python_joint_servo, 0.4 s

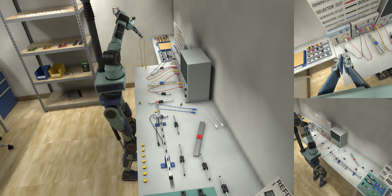R joints -66 54 42 54 -72 95 109, 274 613 369, 64 -9 -76, -14 -99 0, 3. Torso joints 442. Base. Camera 250 -1471 994, 0 84 -55, 99 -7 -10
arm.servo_j([-1.152, 0.948, 0.736, 0.948, -1.250, 1.652, 1.900])
arm.gripper.move(0.003)
torso.move(0.442)
base.move(0.000, 0.000, 0.000)

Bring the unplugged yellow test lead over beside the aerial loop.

arm.servo_j([-1.116, 0.933, 0.725, 1.080, -1.241, 1.587, 1.998])
arm.gripper.move(0.000)
